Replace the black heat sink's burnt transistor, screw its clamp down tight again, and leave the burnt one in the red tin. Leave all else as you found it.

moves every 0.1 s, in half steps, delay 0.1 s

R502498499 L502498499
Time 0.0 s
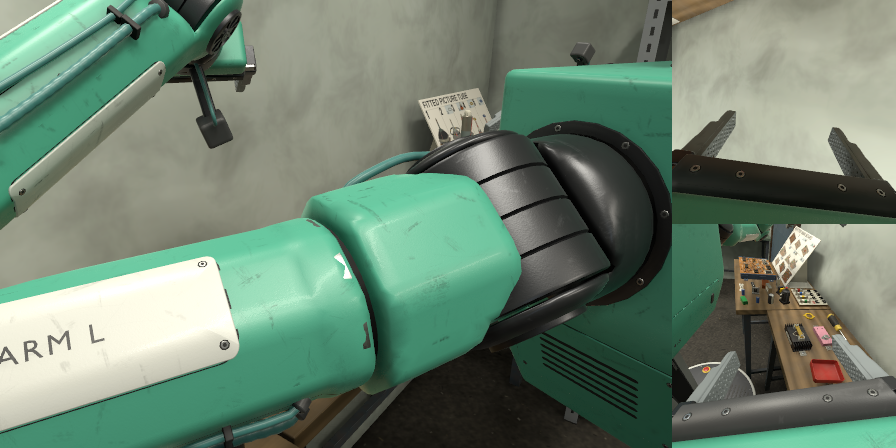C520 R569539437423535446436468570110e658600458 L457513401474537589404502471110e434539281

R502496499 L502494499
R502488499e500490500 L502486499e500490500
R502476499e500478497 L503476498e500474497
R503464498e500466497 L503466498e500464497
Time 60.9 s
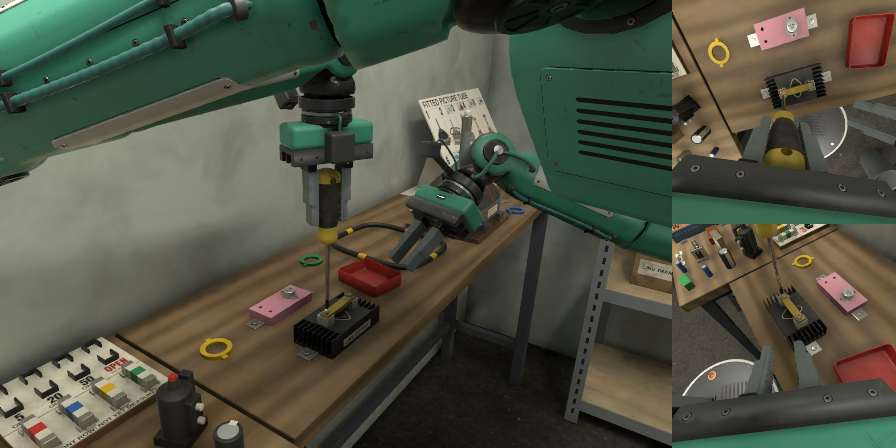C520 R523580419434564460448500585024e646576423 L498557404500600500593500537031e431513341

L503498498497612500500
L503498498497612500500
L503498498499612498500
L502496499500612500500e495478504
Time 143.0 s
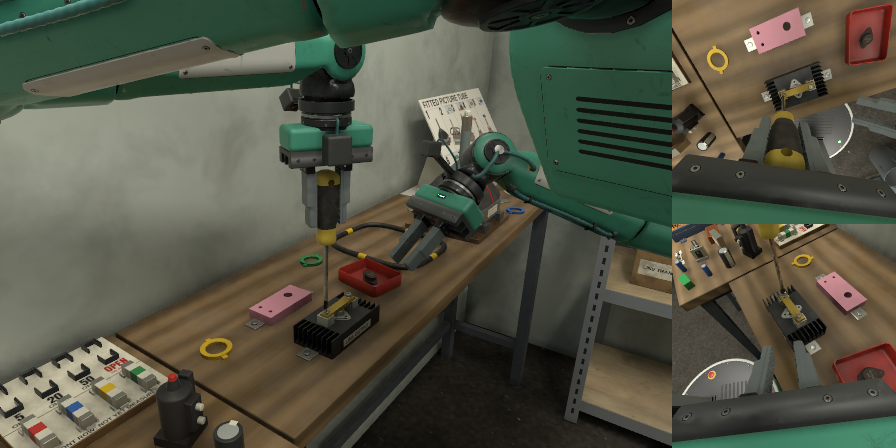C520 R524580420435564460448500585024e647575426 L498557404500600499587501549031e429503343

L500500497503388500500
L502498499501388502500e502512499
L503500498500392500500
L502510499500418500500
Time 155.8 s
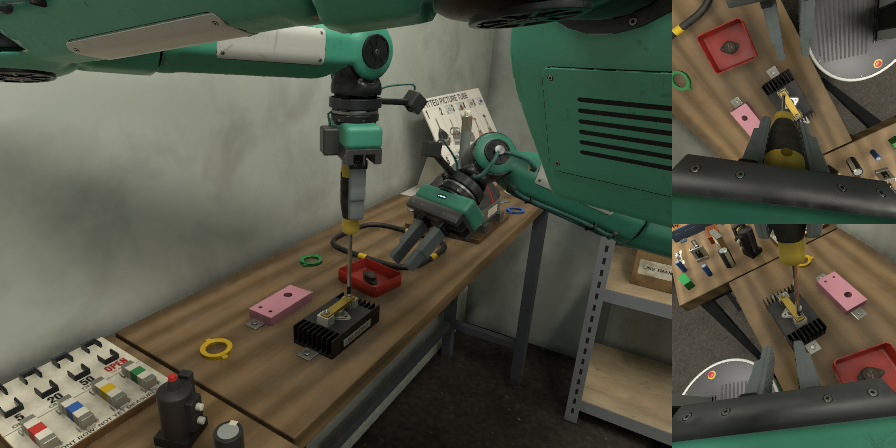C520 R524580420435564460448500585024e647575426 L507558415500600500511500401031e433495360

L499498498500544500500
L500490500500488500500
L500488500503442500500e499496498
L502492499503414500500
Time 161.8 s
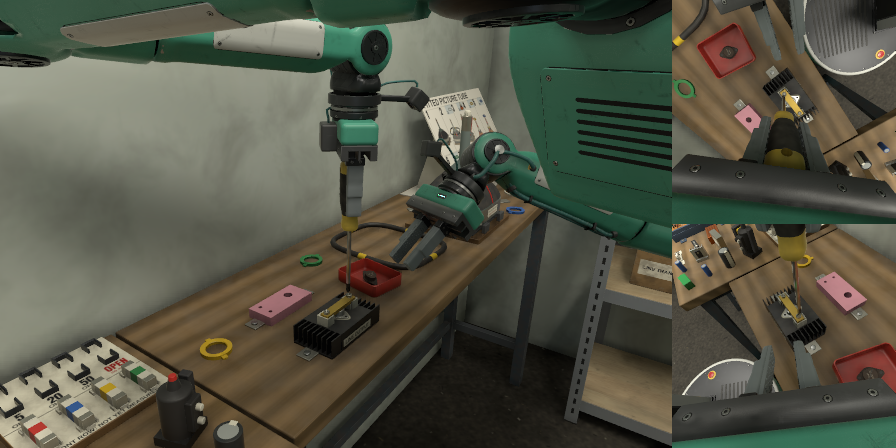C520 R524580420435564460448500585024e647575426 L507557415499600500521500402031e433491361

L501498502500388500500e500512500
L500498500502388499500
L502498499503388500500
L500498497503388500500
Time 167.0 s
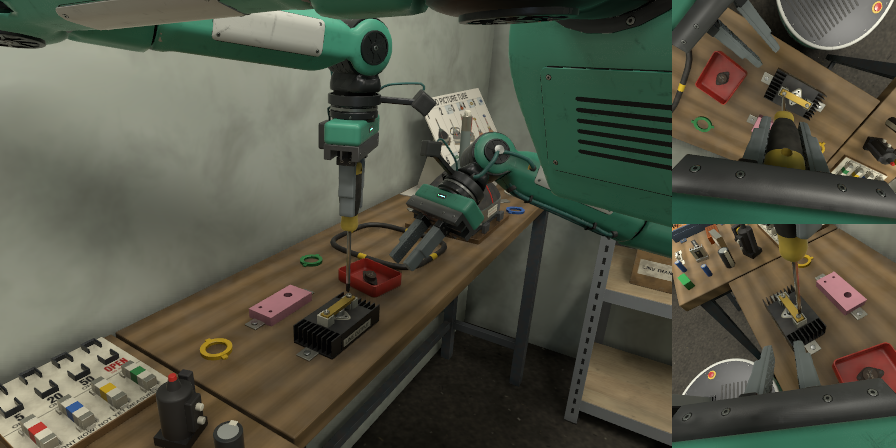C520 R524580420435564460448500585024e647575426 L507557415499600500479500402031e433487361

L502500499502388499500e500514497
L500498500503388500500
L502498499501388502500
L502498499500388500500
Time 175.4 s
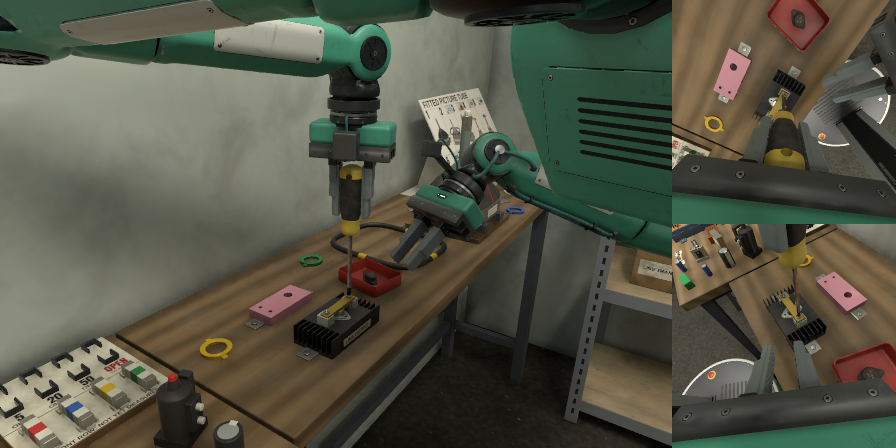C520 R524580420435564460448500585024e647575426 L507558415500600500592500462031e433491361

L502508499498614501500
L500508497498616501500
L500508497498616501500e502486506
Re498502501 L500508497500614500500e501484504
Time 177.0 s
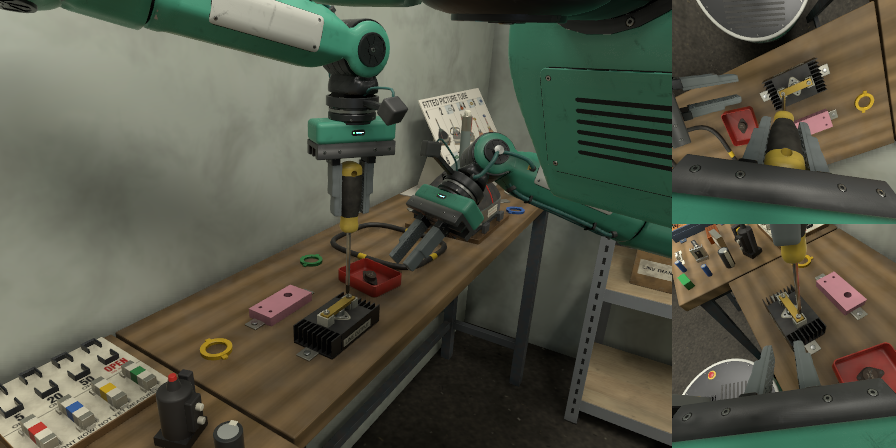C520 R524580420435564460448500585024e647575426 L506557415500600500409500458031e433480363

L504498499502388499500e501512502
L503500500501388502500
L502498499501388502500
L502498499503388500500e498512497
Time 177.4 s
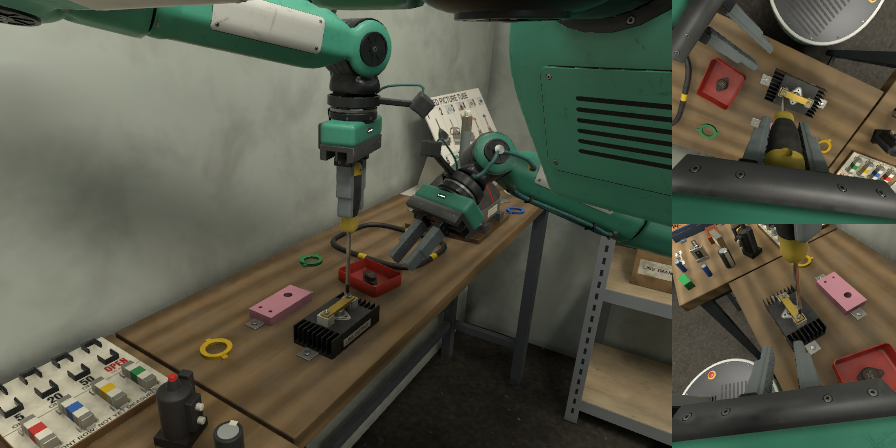C520 R524580420435564460448500585024e647575426 L507557415499600500470500405031e433483363

Re498502501 L502498499503388500500
L503498500502388499500
L503498500502388499500
L500500500501388502500
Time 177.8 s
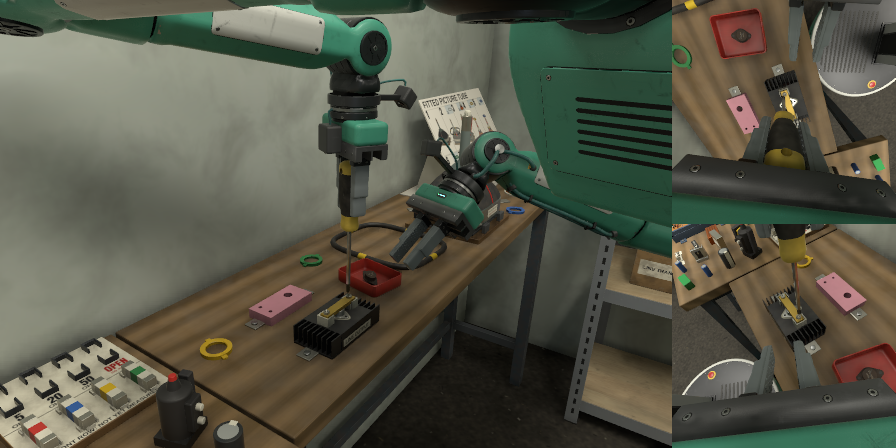C520 R524580420435564460448500585024e647575426 L507557415500600500550500414031e433485362

L500498500501388502500
L500498500503388500500e500514497
L502500499503388500500
L502498499503390500500e500514497
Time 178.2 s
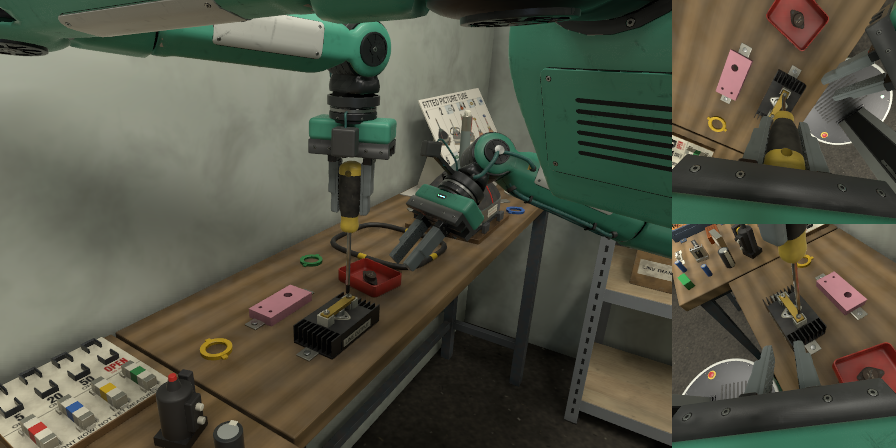C520 R524580420435564460448500585024e647575426 L506557415499600500598501479031e433489361

L500498497503388500500
L499498498503388500500e498512494
L499500498502388499500
L500498497502388499500
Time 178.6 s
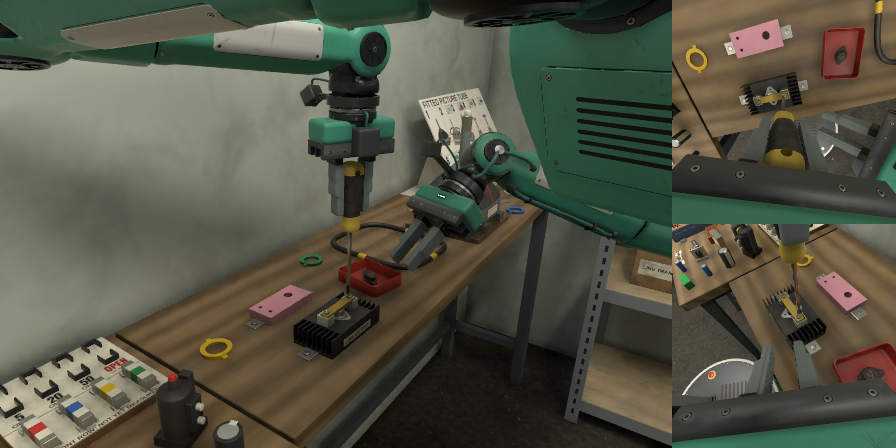C520 R524580420435564460448500585024e647575426 L506557415499600500582500558031e433492360

L500498497503388500500e498512494
L500498497503388500500
L502500496501394502500
L503510498501418502500
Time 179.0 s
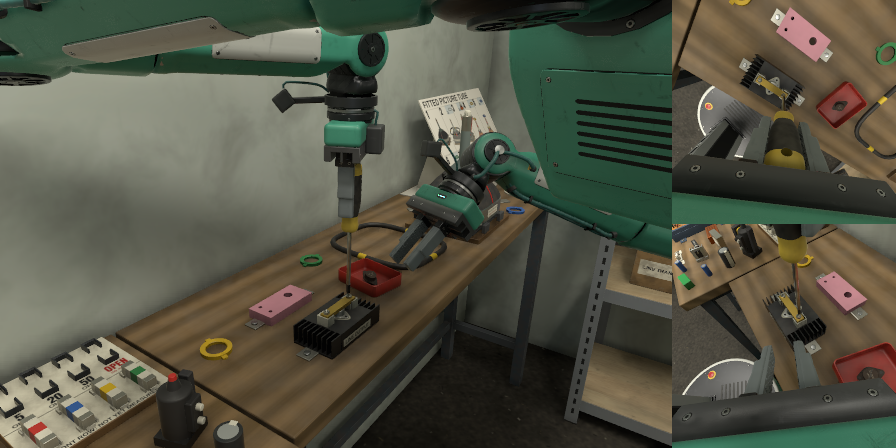C520 R524580420435564460448500585024e647575426 L506557415500600500512500599031e432495359

L502520499501448502500
L502516499500474500500
hold
hold
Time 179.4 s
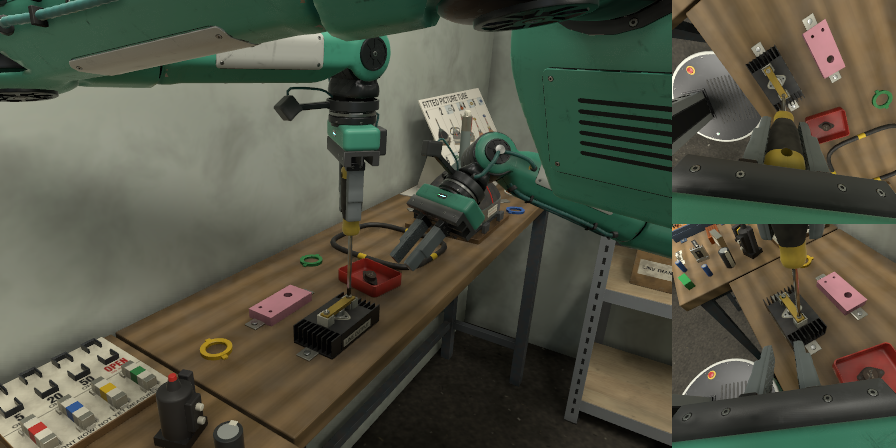C520 R524580420434564460448500585024e647575426 L506558415499600500478500598031e433499359

L499514498500544500500e497490500
L499514498500590500500
L500514500499608498500
L500514500498610501500
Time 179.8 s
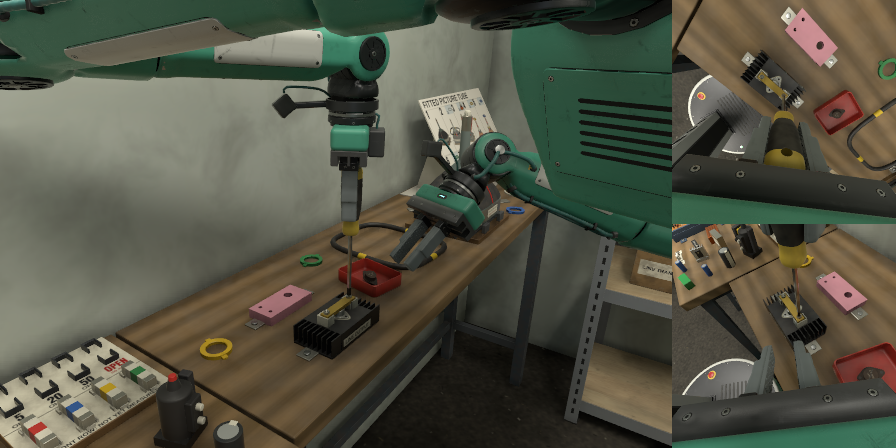C520 R524580420435564460448500585024e647575426 L506559415500600500518500598031e433496359

L502514499498612501500e500484507
L502514499498612501500
L500514500498612501500
L500514500498612501500
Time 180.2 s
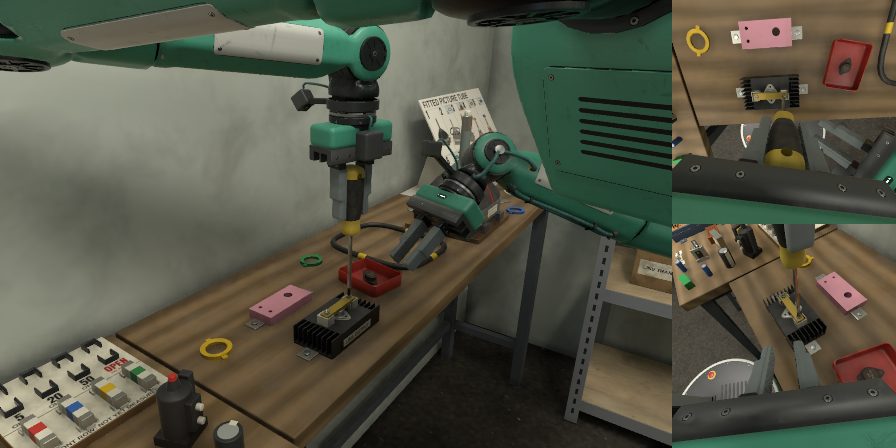C520 R524580420435564460448500585024e647575426 L506559415500600500582500557031e433492360

L500514500498612501500
L500514497498612501500e503488508
L500514497500612500500e501484504
L500514497498612501500
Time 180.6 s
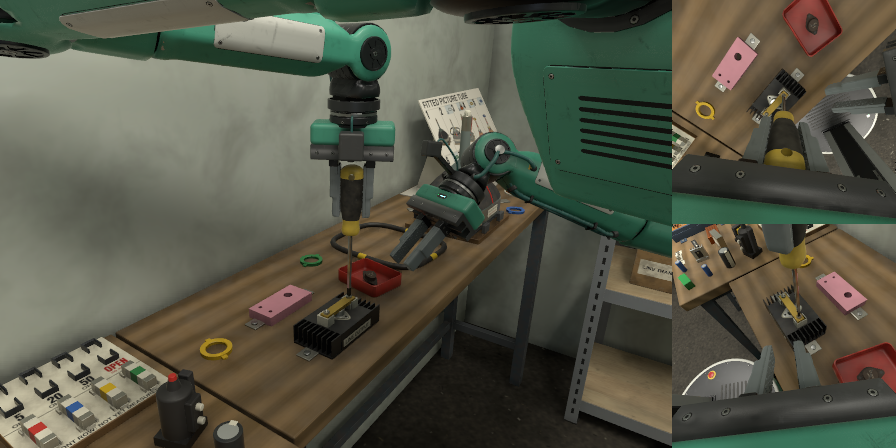C520 R524580420435564460448500585024e647575426 L507559415500600500598500481031e433490361

L499514498498612501500
L499514498498612501500
L499514498500614500500e505488506
Re500498500 L500514497500614500500
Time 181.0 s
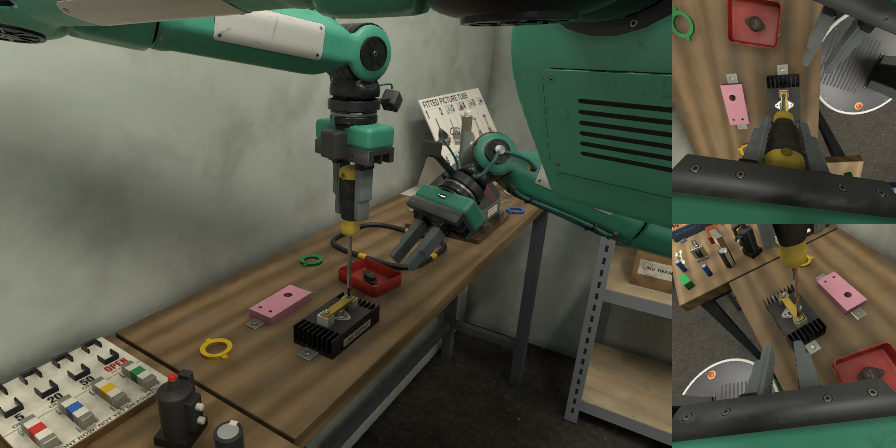C520 R524580420435564460448500585024e647575426 L507559415500600499556499417031e433486362

L500514497500614500500
L499514498501608502500
L499514498500584500500
L499514498501558502500e501494504
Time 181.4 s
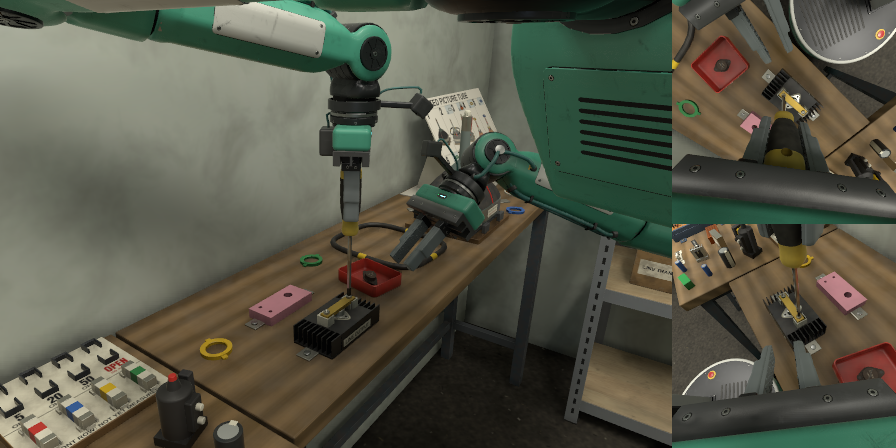C520 R524580420435564460448500585024e647575426 L507559415500600499485499401031e433483363

L499514498501546502500
L499514498501544502500
L499514498501544502500
L499514498501544502500
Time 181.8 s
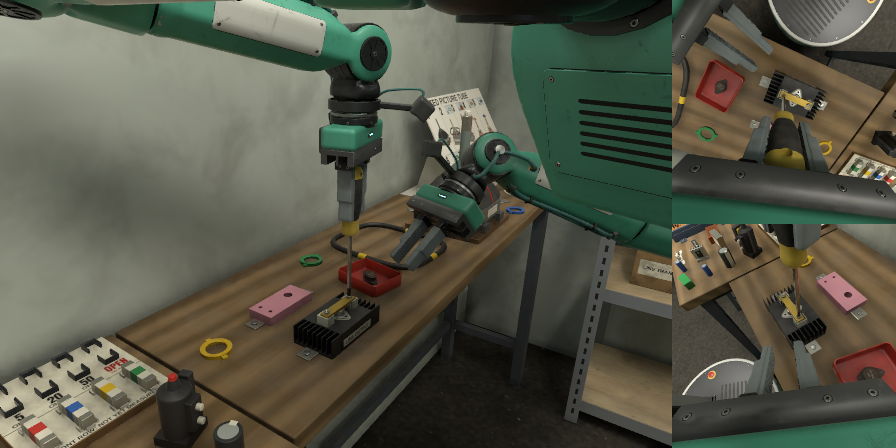C520 R524580420435564460448500585024e647575426 L507559415500600499456499410031e433481363

L499514498501542502500
L497514500500540500500
L497514500500540500500
L499514498501542502500
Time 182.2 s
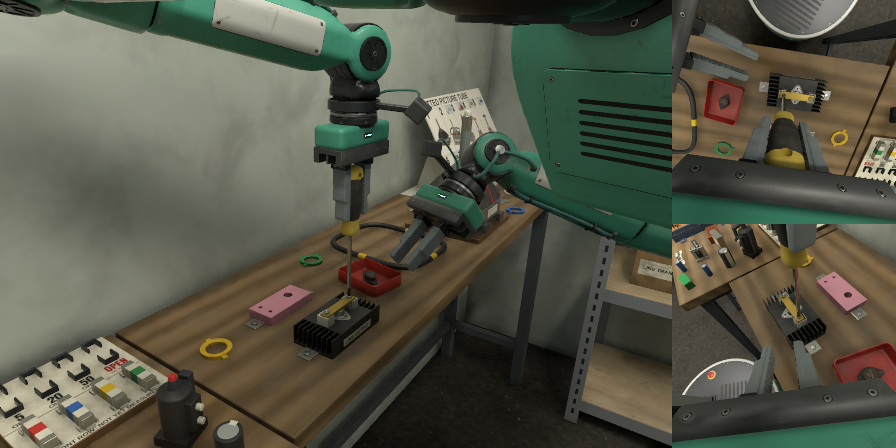C520 R524580420435564460448500585024e647575426 L507559415500600499436499424031e433481363

L499514498501542502500
L499514498501540502500
L499514498501534502500e498498501
L499514498503528500500e501496502
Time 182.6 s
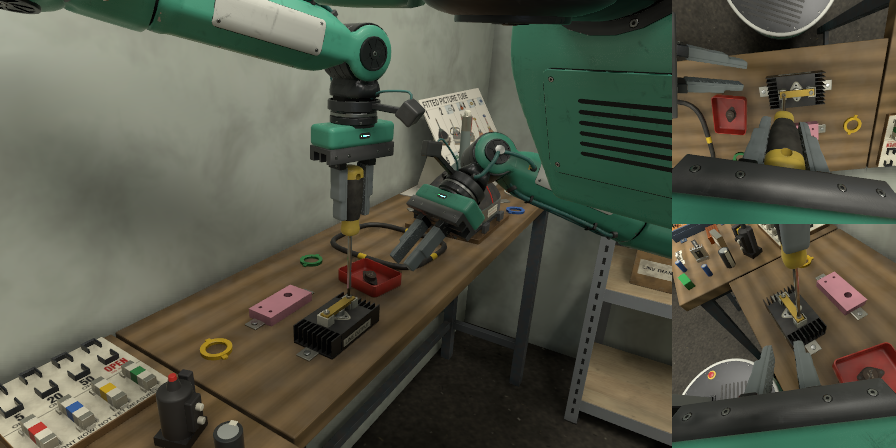C520 R524580420435564460448500585024e647575426 L507559415500600499419499441031e433480364

L499514498501524502500e498500501
Re498502501 L499514498501524502500
L497514500500526500500
L497514500500524500500
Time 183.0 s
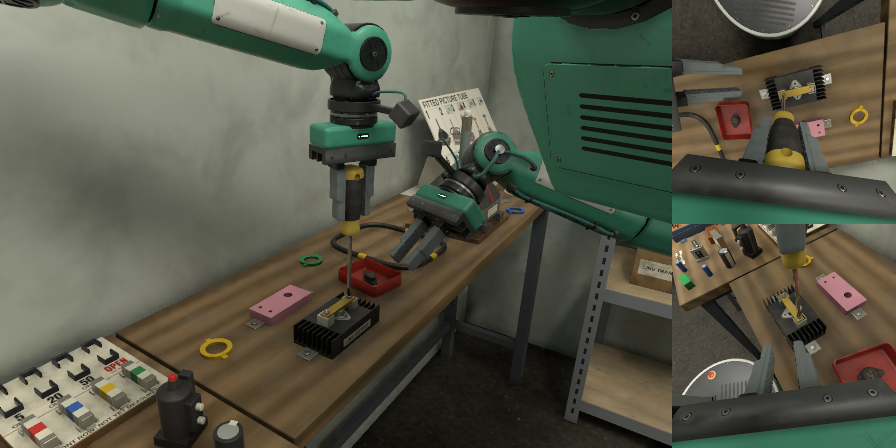C520 R524580420435564460448500585024e647574426 L507559415500600499413500452031e434479364

L499514498501522502500
L499514498501518502500
L499514498501516502500
L499514498501516502500
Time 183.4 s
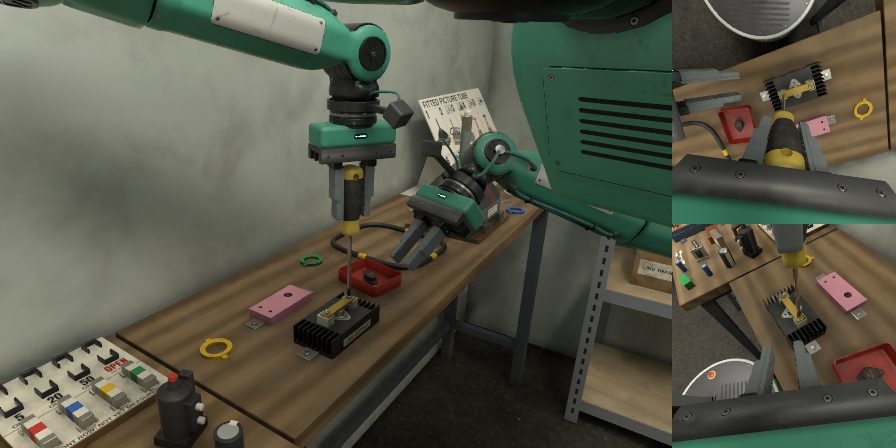C520 R524580420435564460448500585024e647575426 L507559415500600499409500459031e433479363

L499514498501518502500
L499514498501518502500
L499514498501518502500
L499514498501518502500
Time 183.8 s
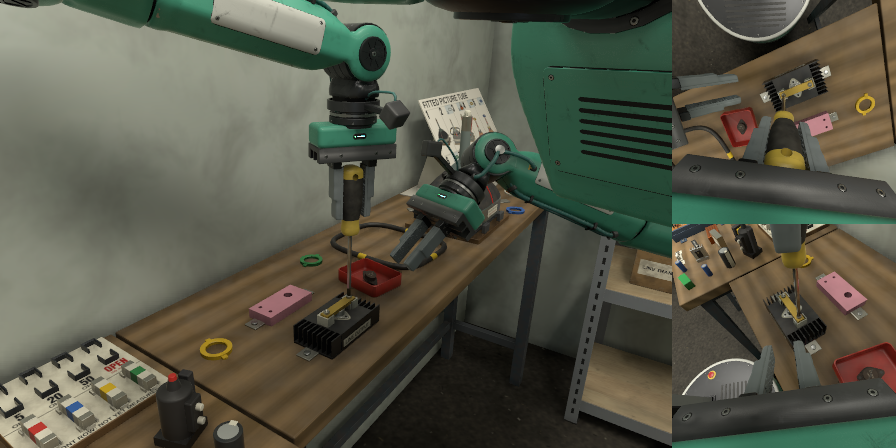C520 R524580420435564460448500585024e647575426 L507559414500600500406500465031e433479363

L499514498501520502500
L499514498501522502500
L499512498501522502500
L499512498500520500500
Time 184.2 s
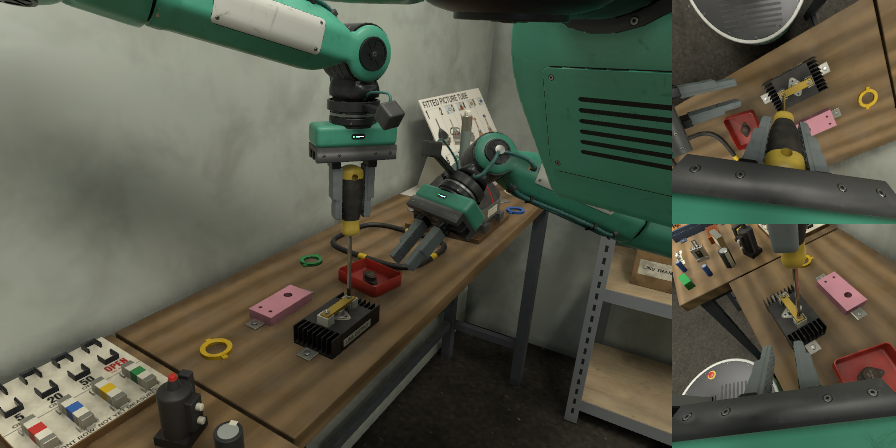C520 R524580420435564460448500585024e647575426 L507559414500600500404500474031e433479363

L497512500500520500500
L499512498501520502500
L499512498501520502500e505498506
L499512498501520502500
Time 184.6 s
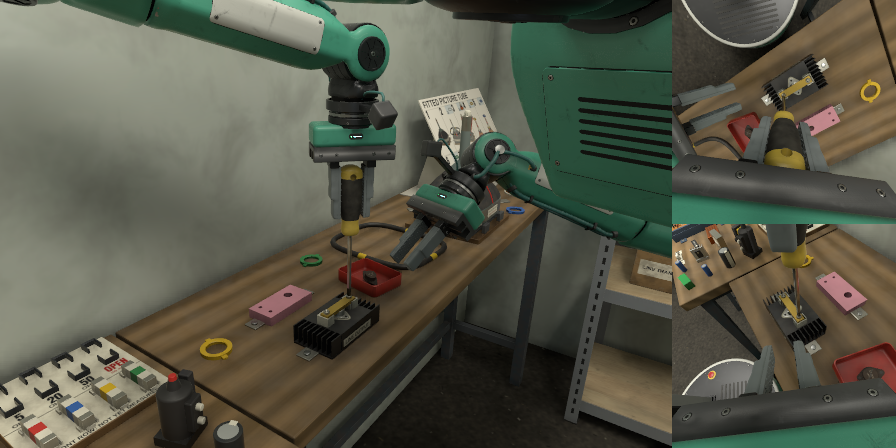C520 R524580420435564460448500585024e647575426 L507559414500600500402500481031e433479363

hold
L500498500500498500500
hold
hold
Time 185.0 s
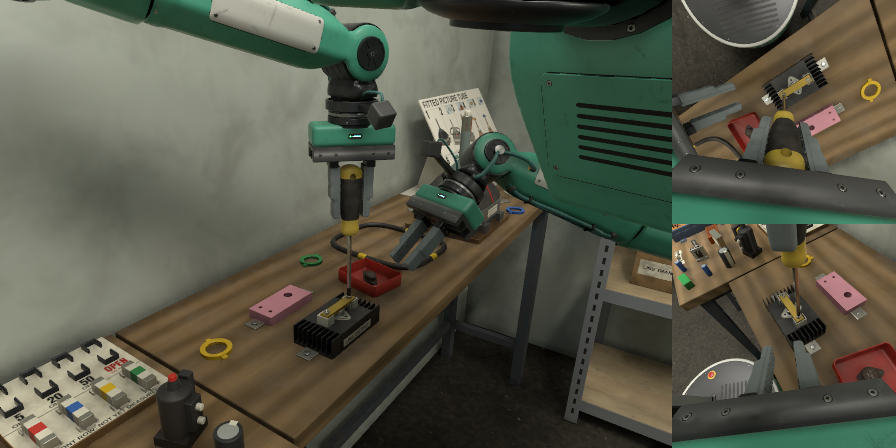C520 R524580420435564460448500585024e647576426 L506559415501600499402500481031e434478363

hold
hold
R502500499 L502498496501490502500
L502498496502480503500
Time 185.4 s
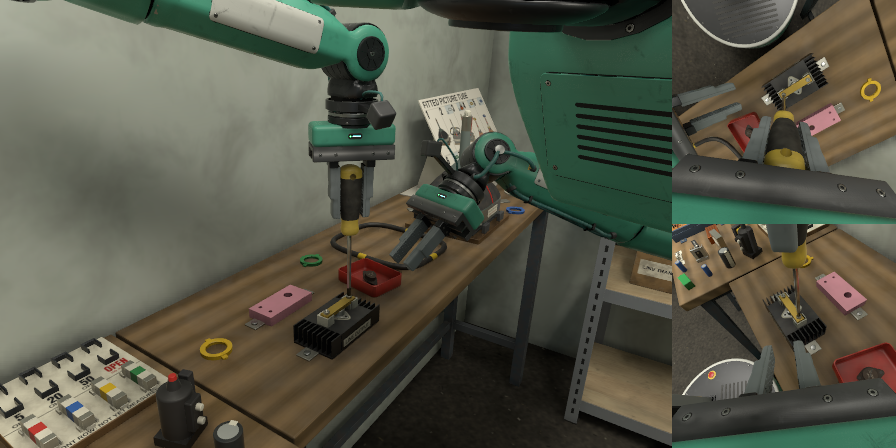C520 R524580420435564460448500585024e647576426 L507559415500600500402500481031e434478363

L500494497
L500490497
L502484499500498500500
L503482500500492500500
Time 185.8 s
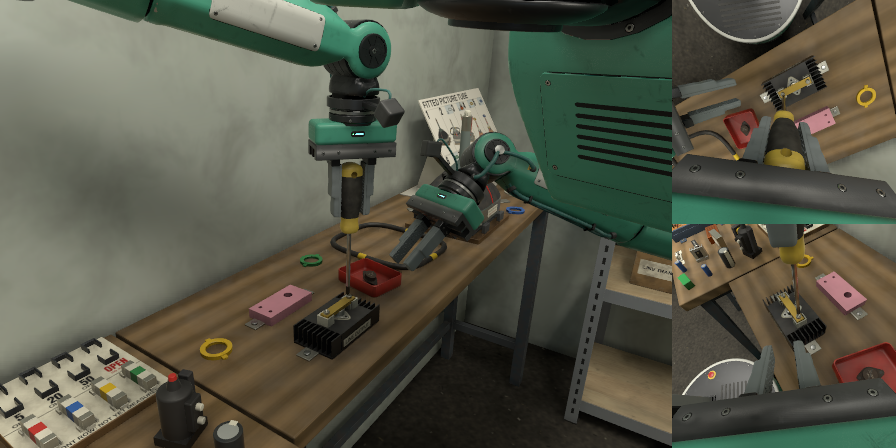C520 R524580420435564460448500585024e647576426 L507557414499600500404499473031e433477363

L502488499500458500500
L503496498502418499500
L502498499503400500500e500510500
L503498500503398500500
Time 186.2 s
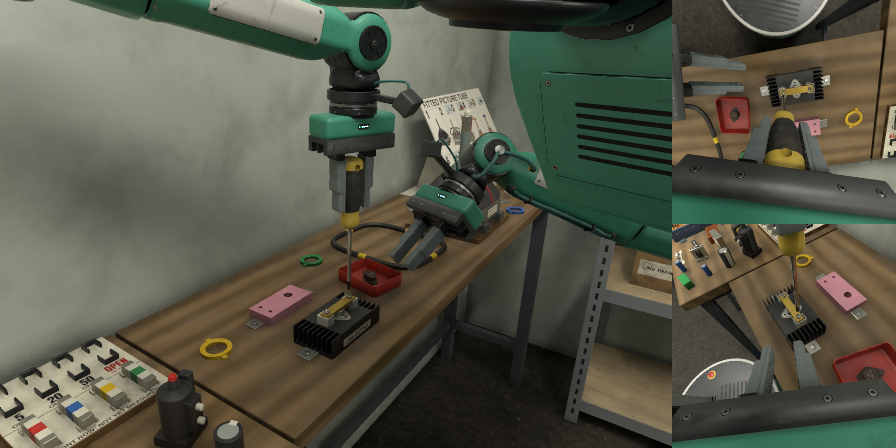C520 R524580420435564460448500585024e647576426 L507556414500600500423500437031e433478363

L503498500502398499500e500506500
L503500500502396499500
L503498500503396500500
L502498499501402502500e498508501
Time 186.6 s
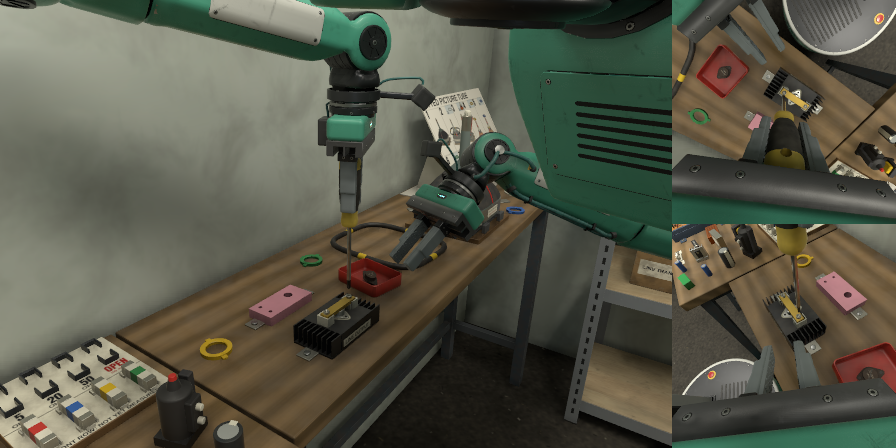C520 R524580420435564460448500585024e647575426 L507556415500600500488500401031e433479362

Re498500501 L502488499500440500500
L502476499502478499500e499486496
L499458498502494496500
L492444499504494492500
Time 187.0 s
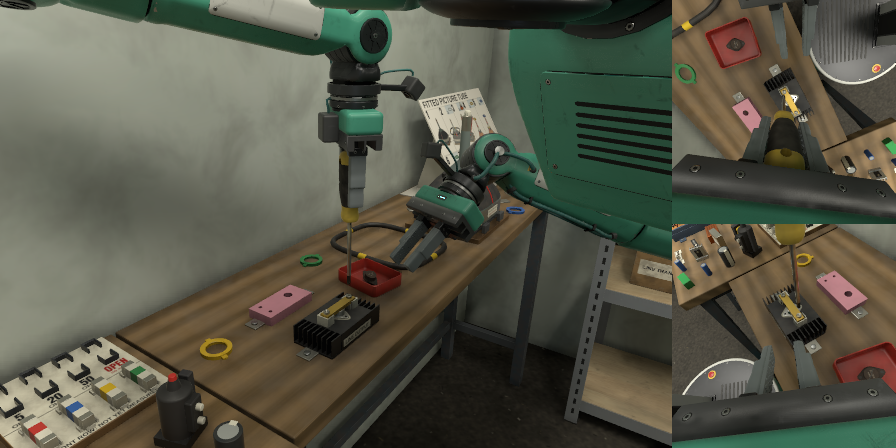C520 R524580420435564460448500585024e647575426 L507552415500600501525501403031e433479362

L478464496507490482500
L466488495513486473500
L459502495515482469500
R499498498500500500506 L460504497516482471500
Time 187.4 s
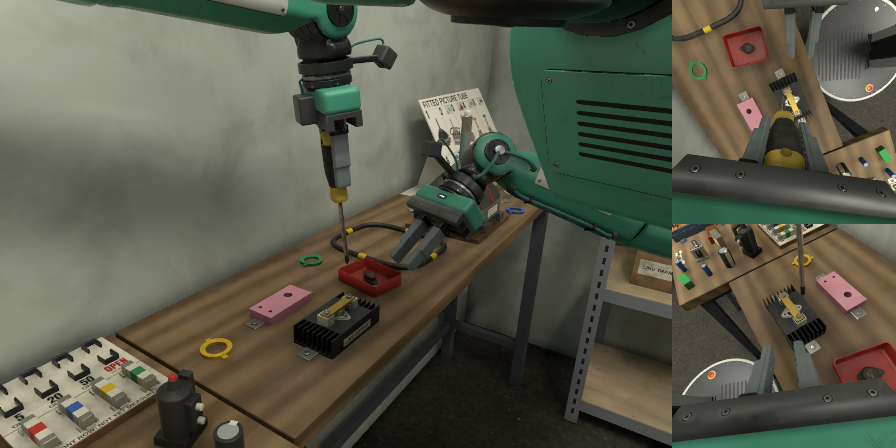C520 R524580420435564460448500585024e647575426 L501546415515599508534503406031e428478349

R493492500498500504500 L463502497514482472500
R484482505497498510500 L464502499513484471500
R467466509495496516500 L462502498513482471500
R451452511492496523500 L460502499514482472500
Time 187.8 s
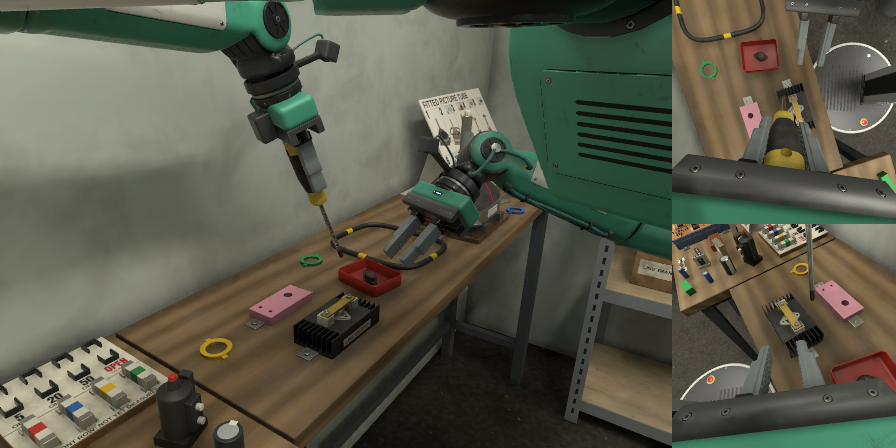C520 R521578420432560458447499585030e646575426 L493547415534592521546503411031e425485327

R435438513490496530500 L460502497516482471500
R427430516488496534500 L462500498516482471500
R425426520487494537500e428506500 L462498498513482471500
R427426519487494537500 L462498498513484471500
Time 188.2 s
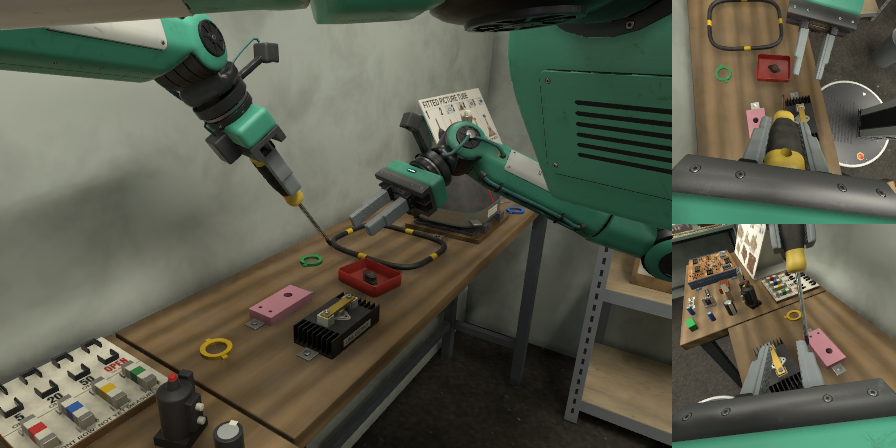C520 R506564423423541451444494583030e635576428 L483547414549580536559501419031e426489310

R436432517489496533500 L466498498514484475500
R446442514491496529500 L472498498512486479500
R463458510493498520500 L480498500508490484500
R478474506495500514500 L487498499506494491500
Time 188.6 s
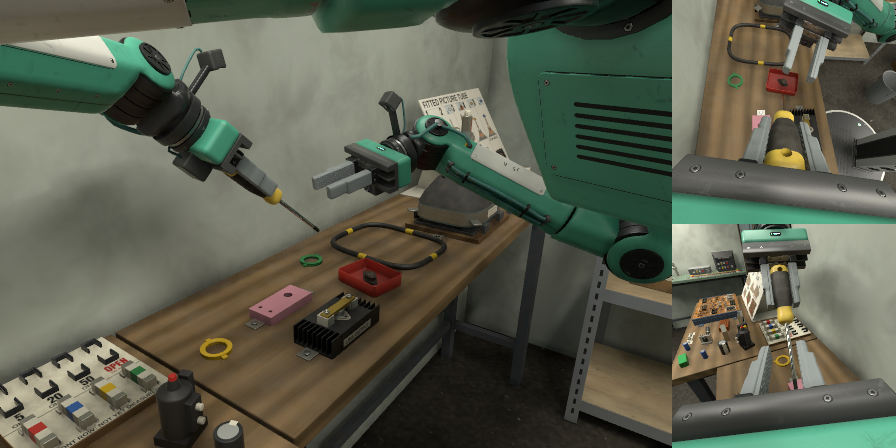C520 R493551427418519446443487581030e621576428 L476547414557566549567496426031e428491299

R492488503
hold
L504498499500500500500
hold
hold
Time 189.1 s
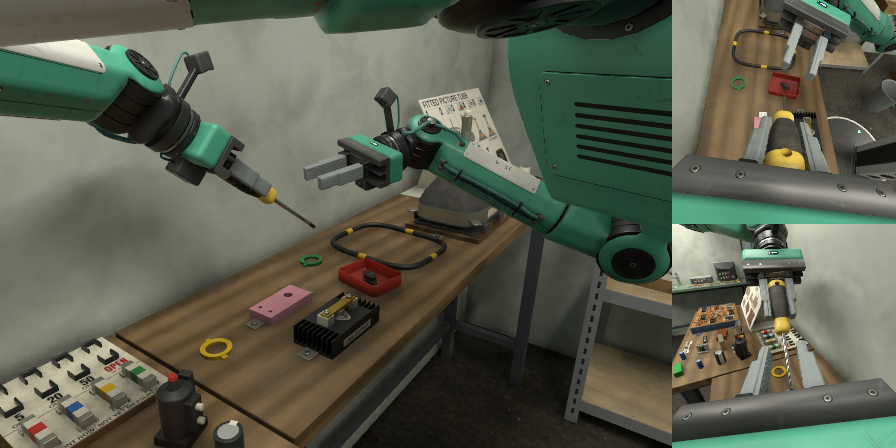C520 R490549427417515446444486582030e618576427 L474547414558564551568496427031e429492297

hold
R495502494
R486508488
R474516482
R465520476
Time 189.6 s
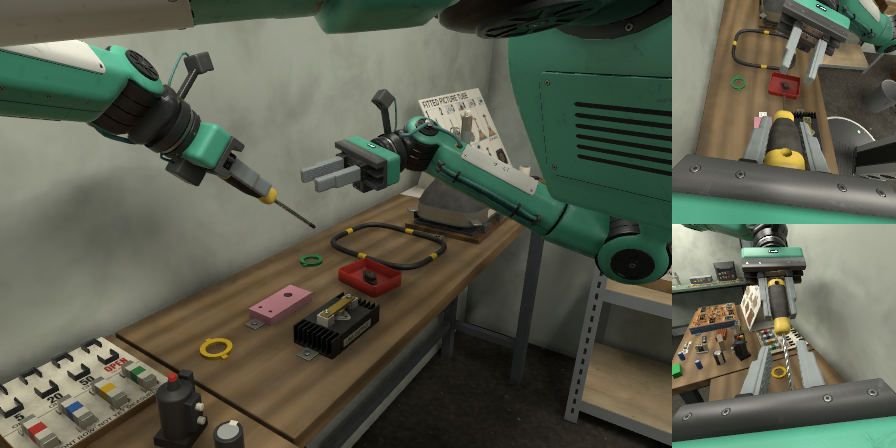C520 R489550426417515446444486582030e616576427 L474547414558564551568496427031e429492297

R465520476
R469520478e471500481
R478516484500500500500e475500483
R486510488
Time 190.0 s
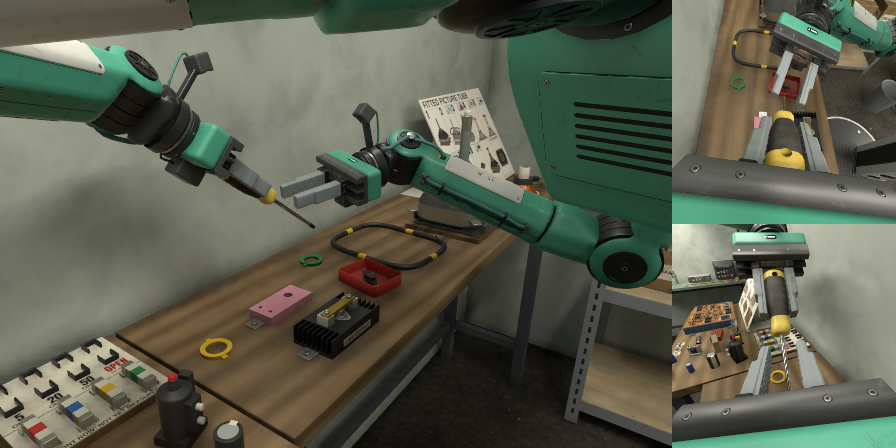C520 R481555421418515445444486581030e611576423 L474547414558564551568496427031e429492297

R495502494
hold
R502498499
R502498499500500500470
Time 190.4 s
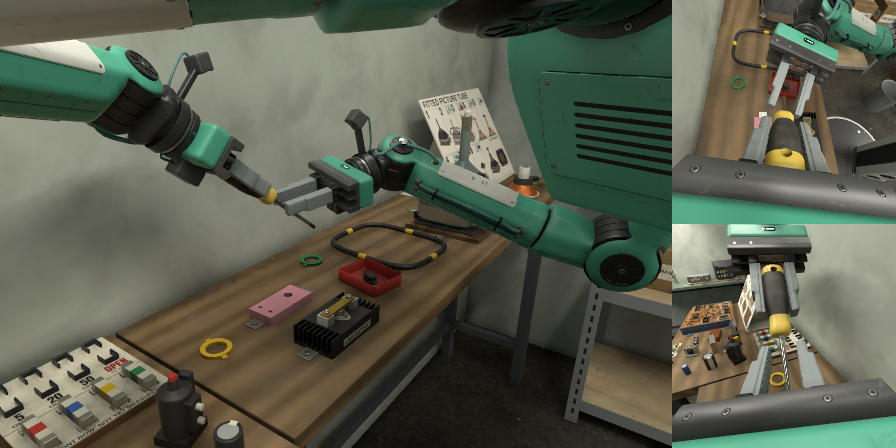C520 R479556420418515445443486581030e609576422 L474547414558564551568496427031e429492297

hold
hold
hold
hold
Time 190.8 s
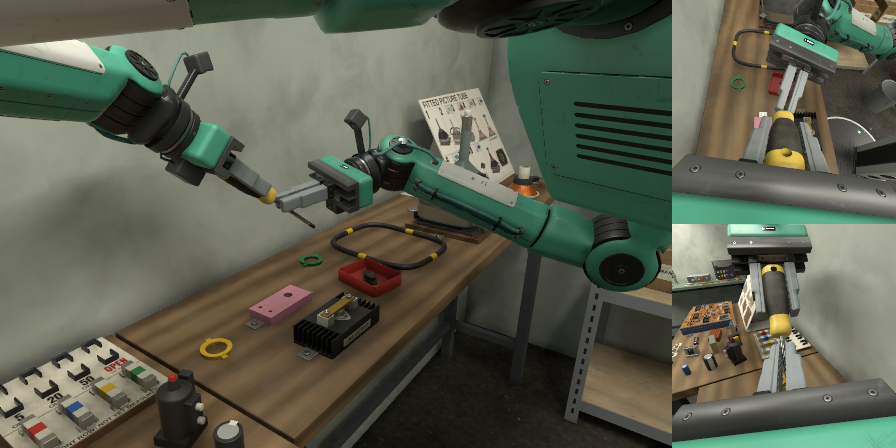C520 R479556420418515445443486581005e609576422 L474547414558564551568496427031e429492297

hold
L504498499500500500517
hold
R503498500
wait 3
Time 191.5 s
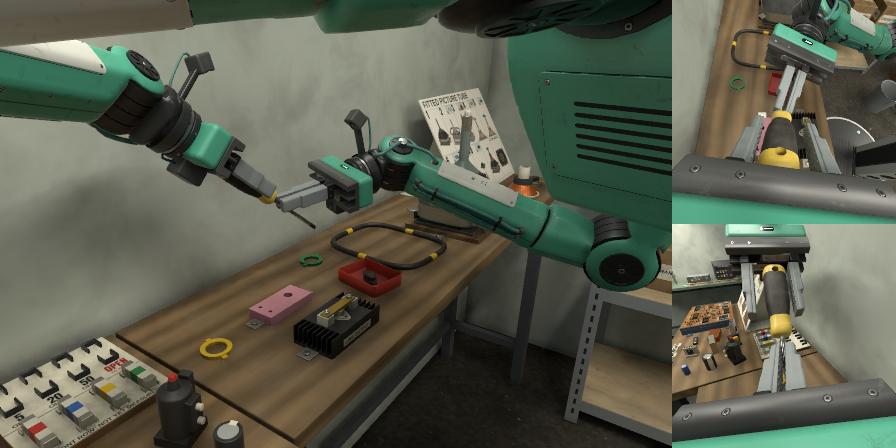C520 R479556420418515445444487581005e609576422 L475547414558563551568496427048e429492297

L498494497
L494488492
L485478483
L474466474
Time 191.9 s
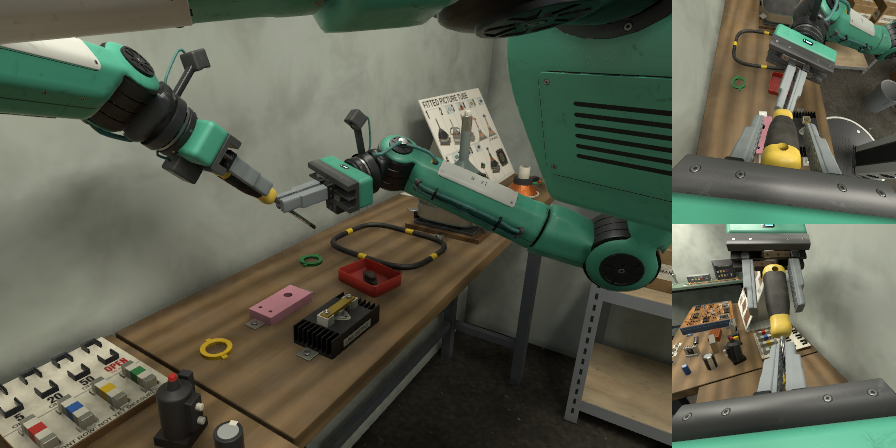C520 R479556420418515445443486581005e609576422 L473546413558564551568496427048e429491296

R501500502502498499500 L461454464
R496506505502498496500 L453442455
R487516512509496491500 L451440454499500498500
R477526519514492485500 L458448459
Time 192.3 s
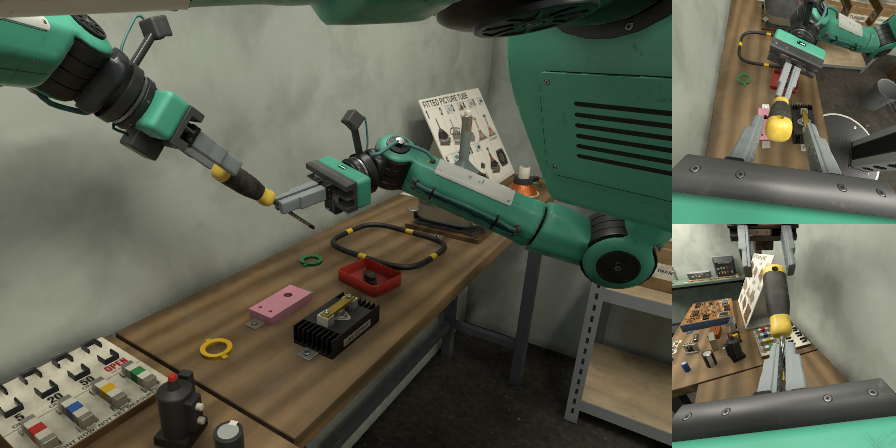C520 R478558421419518445442487580005e608576423 L464536405558564551568496427048e432488286

R470536527517490480500 L469462471
R465544533521488475500 L481474481
R463546537523488474500 L490484490
R461546538523488474500
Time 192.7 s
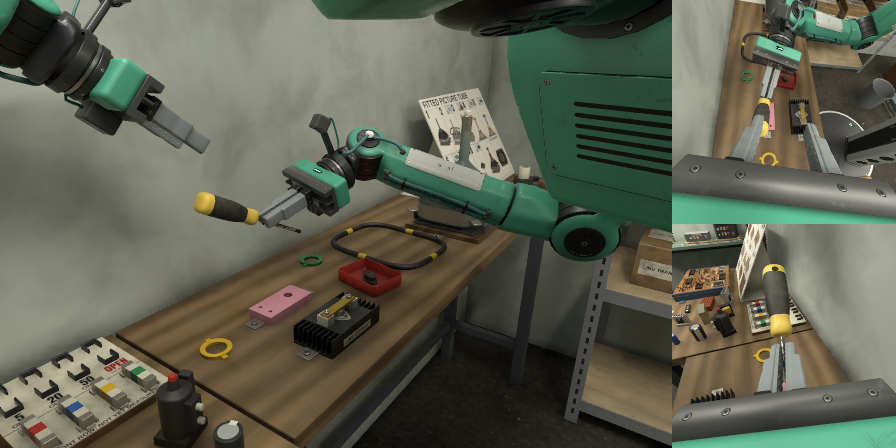C520 R470566427428538442434486573005e600569434 L457529399558564550568495427048e435485280

R461548538523488474500 L503496498
R463546537524486472500e421438531
R466548535523488474500
R468554531521490477500
